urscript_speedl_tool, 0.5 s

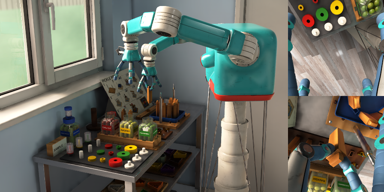R 23 520 2028, 0 100 0, 62 1 -78, 10, tips 0 -11 122, 81 0 120, 0 12 122, -78 0 121. L -58 364 1611, 0 100 0, 5 0 100, 126, tips 0 73 123, 73 0 123, 0 -73 123, -73 0 123. Base. Camera 732, 0 27 96, 100 1 0

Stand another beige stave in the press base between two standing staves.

speedl(in_tool([0.229, -0.066, -0.041, 0.00, 0.00, 0.97]), a=5) # right
rq_move(255) # right
set_thumb([0.000, -0.002, 0.002]) # right
set_index([0.000, 0.000, 0.000]) # right
set_middle([0.000, 0.002, 0.002]) # right
set_ring([0.003, 0.000, 0.002]) # right
speedl(in_tool([0.000, 0.000, 0.000, 0.00, 0.00, 0.00]), a=5) # left
rq_move(0) # left
set_thumb([0.000, 0.000, 0.000]) # left
set_index([0.000, 0.000, 0.000]) # left
set_middle([0.000, 0.000, 0.000]) # left
set_ring([0.000, 0.000, 0.000]) # left
set_base([0.000, 0.000, 0.000])
